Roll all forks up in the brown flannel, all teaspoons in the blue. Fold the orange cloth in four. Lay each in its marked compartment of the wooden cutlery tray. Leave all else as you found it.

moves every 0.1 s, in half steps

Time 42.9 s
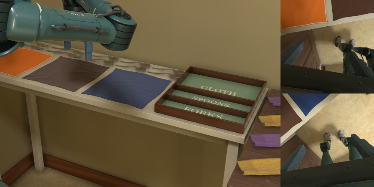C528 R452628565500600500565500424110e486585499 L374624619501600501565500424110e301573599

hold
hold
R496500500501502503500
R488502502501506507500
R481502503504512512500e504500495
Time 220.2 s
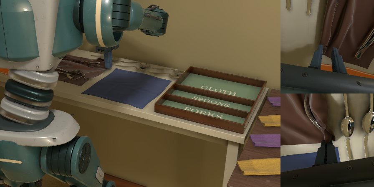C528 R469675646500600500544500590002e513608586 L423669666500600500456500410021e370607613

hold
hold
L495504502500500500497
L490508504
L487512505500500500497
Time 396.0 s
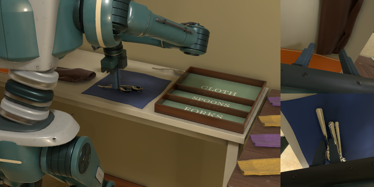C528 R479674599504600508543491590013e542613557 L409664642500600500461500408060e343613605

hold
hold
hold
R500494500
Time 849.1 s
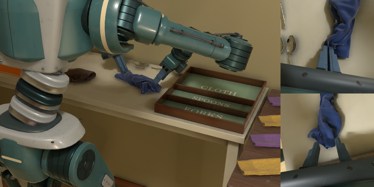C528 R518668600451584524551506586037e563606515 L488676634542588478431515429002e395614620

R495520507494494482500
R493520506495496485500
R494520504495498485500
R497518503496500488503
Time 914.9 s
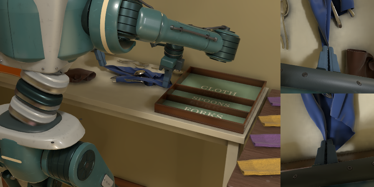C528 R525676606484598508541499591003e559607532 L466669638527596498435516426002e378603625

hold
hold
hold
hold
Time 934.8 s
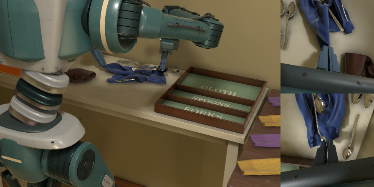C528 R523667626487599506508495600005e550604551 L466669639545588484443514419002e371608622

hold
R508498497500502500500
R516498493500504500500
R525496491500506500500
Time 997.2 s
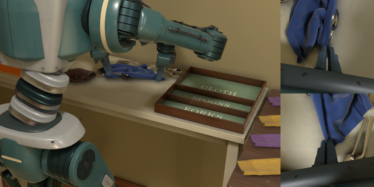C528 R519677621485598514510488599003e552611543 L473672623525596512490515402006e386604625

L481502503
hold
L481504505
L481504503
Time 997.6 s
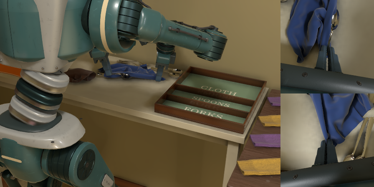C528 R519677621484598514510488599003e552611543 L473672623525596512489515402006e385604625

hold
hold
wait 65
L481504505
L479504504
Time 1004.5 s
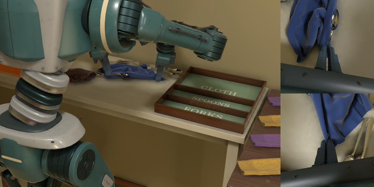C528 R519677621484598514510488599003e552611543 L472672623525596512489515402006e385604625

L477504504
L474504505
hold
hold
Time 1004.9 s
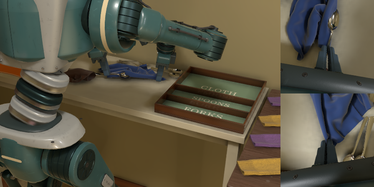C528 R519677621485598514510488599003e552611543 L471672624524596512489515402006e384604625

hold
hold
hold
hold
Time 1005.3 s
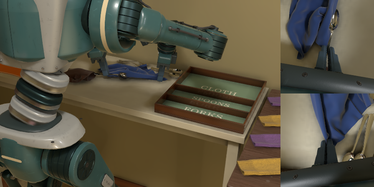C528 R521677621486598514511488599003e552611543 L470672624523597512489514402006e384604625

hold
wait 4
L493500501
L490500503
L488500504
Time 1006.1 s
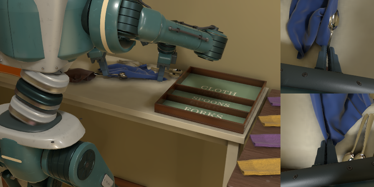C528 R521677621486598514511488599003e552611543 L470672624523597512489514402006e383604625

L488500504
hold
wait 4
L491502501
hold
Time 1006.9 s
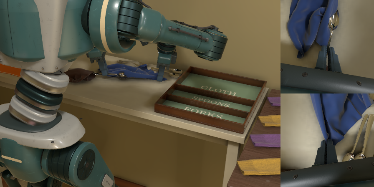C528 R520677621486598514511487599003e552611543 L469672624523597512489514402006e383604625

hold
hold
hold
hold
L492500503
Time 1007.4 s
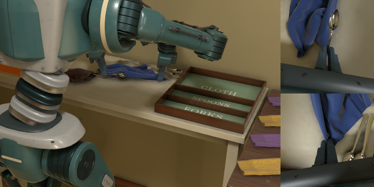C528 R521677621486598514511488599003e552611543 L469672624523597512490514402006e383604625

L490500503
L488500502
L488500502
L488502502
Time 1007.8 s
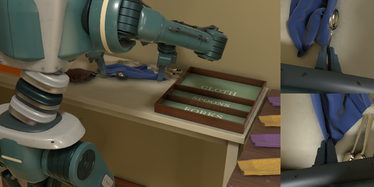C528 R520677621486598514511488599003e552611543 L468672624523597512490514402006e382604625

L490502503
hold
hold
hold
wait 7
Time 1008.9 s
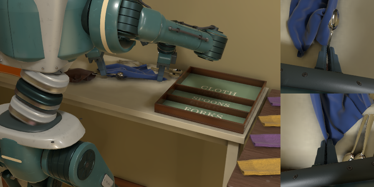C528 R520677621486598514511488599003e552611543 L468672624523597512490514402006e381604625

hold
hold
hold
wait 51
L497500501
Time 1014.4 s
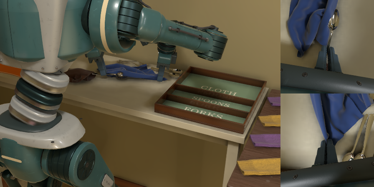C528 R520677621486598514511488599003e552611543 L468672624523597512490514402006e381604625

L504500500
L513500499
L520500498
L523500496
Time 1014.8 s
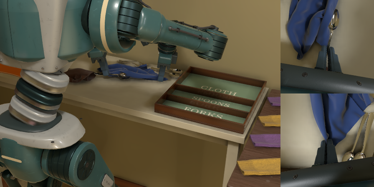C528 R521677621487598514511488599003e553611543 L471672623522597512490514402006e385604625

L522498498
L519494501500504500500
L515492506499510502500
L512486507498518504500
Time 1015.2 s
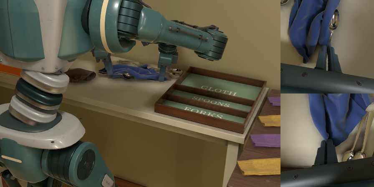C528 R522677621487598514511488599003e553611543 L475671624521597511486514402006e389604625

L510480506498524506500
L508478506498528506500
L508478506496528505500
L507482505496522505500
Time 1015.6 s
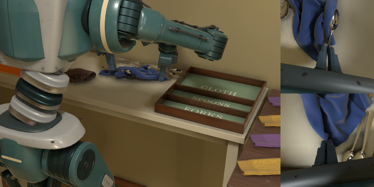C528 R522677621487598514511488599003e553611543 L476667625519598505466511406006e392601626

L503486503498516504500
hold
hold
hold
hold
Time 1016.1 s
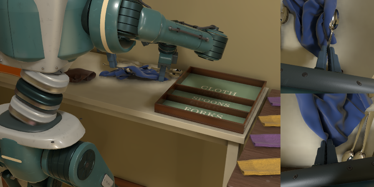C528 R522677621487598514511488599003e553611543 L477665625517598503460510409006e393599626

hold
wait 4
L502500501500506500500
L503500503501512503500
L506500507503520503500
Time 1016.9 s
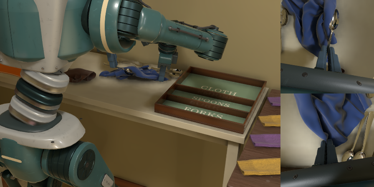C528 R522677621487598514511488599003e553611543 L477665626516599502454510412006e393599626

L507500509503526503500
L509500510503530503500e517488501
L508498512505534504500
L510498513505534504500
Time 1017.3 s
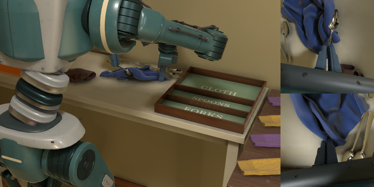C528 R522677621487598514511488599003e553611543 L479665628514599502434510426006e397597626

L509500510503532503500
L508500512501530503500
L511500511500532504500
L511502511500532504500
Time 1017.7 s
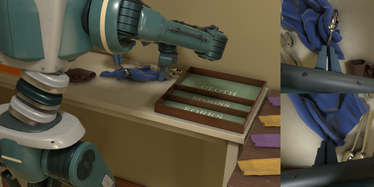C528 R522677621487598514511488599003e553611543 L481665630511599500420509441006e401597625

L511502511500532504500
L511502509498532504500
L511500509498528504500
L508500507498520504500
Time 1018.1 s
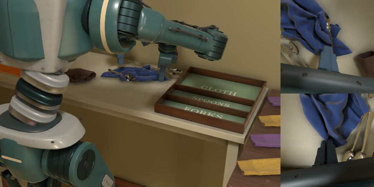C528 R522677621487598514511488599003e553611543 L484665633507600497407505463000e406597624

hold
hold
R500500500 L500500500500500500500
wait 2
L496500498
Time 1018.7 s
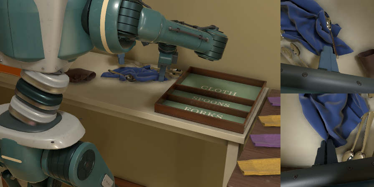C528 R522677621487598514511488599003e553611543 L484665633507600496406505465000e407597623

L494500500
L493500501
L494500500
hold
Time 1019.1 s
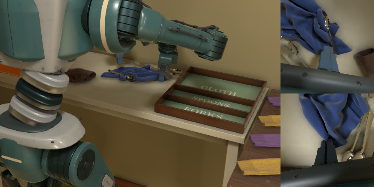C528 R522677621487598514511488599003e553611543 L483665633507600496406505465000e406597624

hold
L500500500
L498500499
L494498500
L492498499
L494500500
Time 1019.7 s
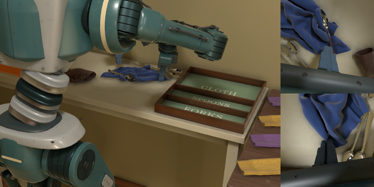C528 R522677621487598514511488599003e553611543 L482665633507600496406505465000e404597624

hold
hold
hold
L496500498
L494498500
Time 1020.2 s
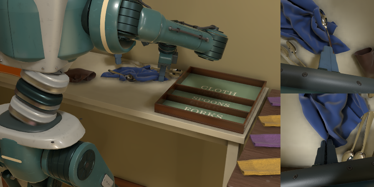C528 R522677621487598514511488599003e553611543 L481665633507600496406505465000e404597624

L494498500
L494500500
hold
L498500499
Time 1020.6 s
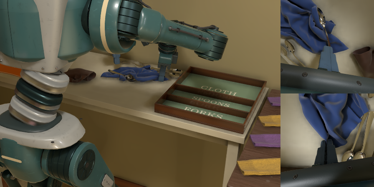C528 R522677621487598514511488599003e553611543 L479665633507600496406505465000e402597625

hold
hold
L497500501
L494500500
L494500500
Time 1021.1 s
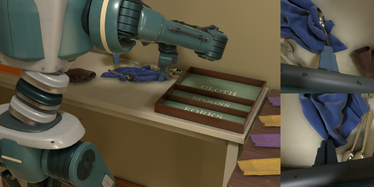C528 R522677621487598514511488599003e553611543 L479665632507600496406505465000e402597625

L494498500
hold
hold
hold
L498500499
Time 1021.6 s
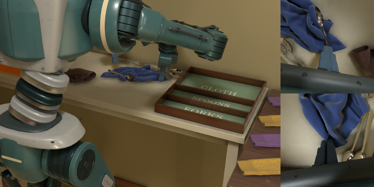C528 R522677621487598514511488599003e553611543 L478665632507600496406505465000e401597625

L494500498
L492500499
L494500500
hold
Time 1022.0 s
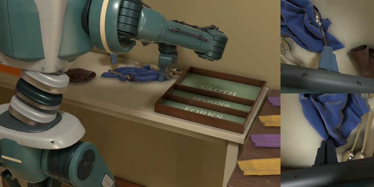C528 R522677621487598514511488599003e553611543 L477664632507600496406505465000e399597625

L498500499
hold
hold
L507502494501494498508
L513502488501488498510
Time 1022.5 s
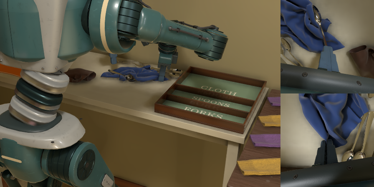C528 R522677621487598514511488599003e553611543 L477665632507600497407506463002e399597625

L521502480502482496500
L528504473505476493505
L534504469505470493500
L536504465505466493506
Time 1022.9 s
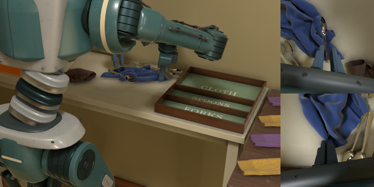C528 R522677621487598514511488599003e553611543 L483665626511599501415510448015e402598624

L535504467505468493500
L532504470505472493505e525500493
L524504479504478495500
L515502485502486496500
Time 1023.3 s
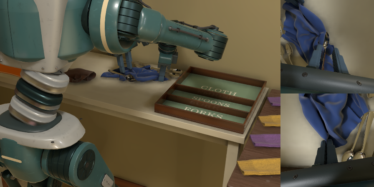C528 R522677621487598514511488599003e553611543 L490666620515599507429516431026e407599623

L507502492501494498500
hold
hold
hold
L495502507502498501496
